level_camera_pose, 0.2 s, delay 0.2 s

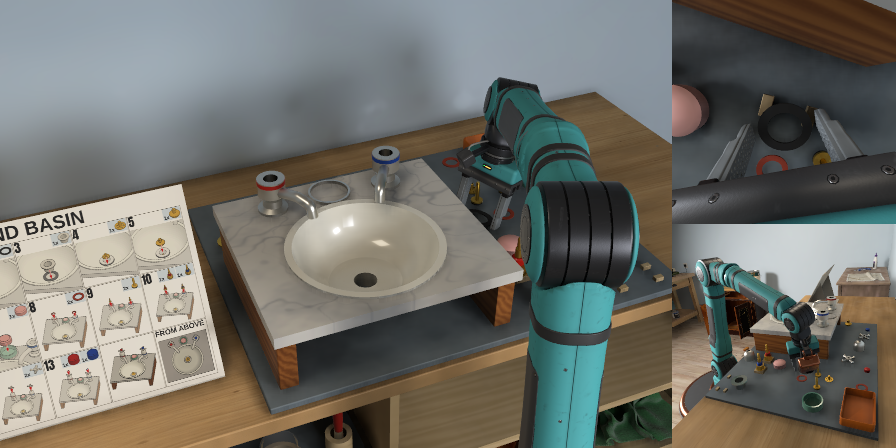R 241 893 1276, -21 98 -8, -76 -11 64, 68. Camera 924, -2 58 81, 100 3 0
R560723569479598492424489564068

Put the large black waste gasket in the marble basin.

R560723569479598492424489564054
